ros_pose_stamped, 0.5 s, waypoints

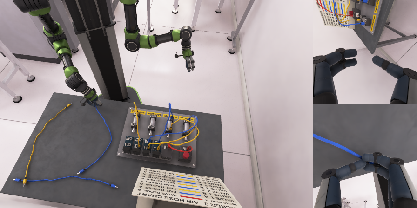R 293 -160 36, 0 -1 -100, -72 -70 0, 0, tips 0 -7 128, 12 3 133, -12 3 129. L 384 480 199, 87 -17 -47, -44 21 -88, 31, tips 0 24 129, 12 -24 130, -12 -24 130. Base. Camera 996 -41 1073, -46 22 -86, 39 92 2
right_pose: {position: {x: 0.2928, y: -0.1600, z: 0.0358}, orientation: {x: 0.921, y: -0.390, z: 0.002, w: 0.002}}
right_gripper: {position: 0.0000}
right_thumb: {thumb_x: 0.0000, thumb_y: -0.0067, thumb_z: 0.1285}
right_index: {index_x: 0.0115, index_y: 0.0032, index_z: 0.1326}
right_middle: {middle_x: -0.0115, middle_y: 0.0028, middle_z: 0.1287}
left_pose: {position: {x: 0.3842, y: 0.4802, z: 0.1991}, orientation: {x: -0.504, y: 0.694, z: -0.375, w: 0.352}}
left_gripper: {position: 0.0307}
left_thumb: {thumb_x: 0.0000, thumb_y: 0.0242, thumb_z: 0.1294}
left_index: {index_x: 0.0115, index_y: -0.0235, index_z: 0.1302}
left_middle: {middle_x: -0.0115, middle_y: -0.0235, middle_z: 0.1302}
base: {forward: 0.0000, left: 0.0000, turn_left: 0.000}

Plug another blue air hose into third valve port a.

right_pose: {position: {x: 0.2929, y: -0.1603, z: 0.0157}, orientation: {x: 0.921, y: -0.390, z: 0.002, w: 0.000}}
right_gripper: {position: 0.0120}
right_thumb: {thumb_x: 0.0000, thumb_y: -0.0166, thumb_z: 0.1298}
right_index: {index_x: 0.0115, index_y: 0.0138, index_z: 0.1305}
right_middle: {middle_x: -0.0115, middle_y: 0.0155, middle_z: 0.1308}
left_pose: {position: {x: 0.3835, y: 0.4800, z: 0.1994}, orientation: {x: -0.504, y: 0.694, z: -0.376, w: 0.352}}
left_gripper: {position: 0.0311}
left_thumb: {thumb_x: 0.0000, thumb_y: 0.0244, thumb_z: 0.1295}
left_index: {index_x: 0.0115, index_y: -0.0238, index_z: 0.1303}
left_middle: {middle_x: -0.0115, middle_y: -0.0238, middle_z: 0.1303}
base: {forward: 0.0001, left: 0.0000, turn_left: 0.000}
